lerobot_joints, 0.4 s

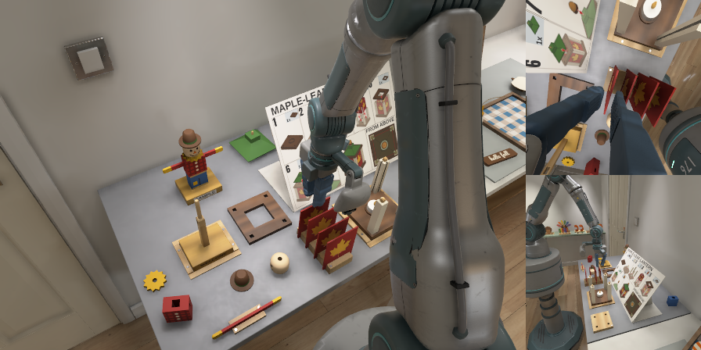R joints 28 31 123 0 26 -112, 423 -213 147, 0 0 -100, -99 12 0, 17. Torso joints 262. Base. Camera 39 240 852, 54 -41 -73, -61 -79 -1
{"j1.pos": 28.5, "j2.pos": 31.1, "j3.pos": 122.9, "j4.pos": 0.2, "j5.pos": 25.8, "j6.pos": -112.0, "grip.pos": 19, "t1.pos": 262.1, "forward.pos": 0.0, "left.pos": 0.0, "turn_left.pos": 0.0}

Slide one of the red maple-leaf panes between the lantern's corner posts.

{"j1.pos": 28.4, "j2.pos": 35.9, "j3.pos": 122.5, "j4.pos": 0.2, "j5.pos": 21.2, "j6.pos": -112.0, "grip.pos": 19, "t1.pos": 262.1, "forward.pos": 0.1, "left.pos": 0.2, "turn_left.pos": 0.0}
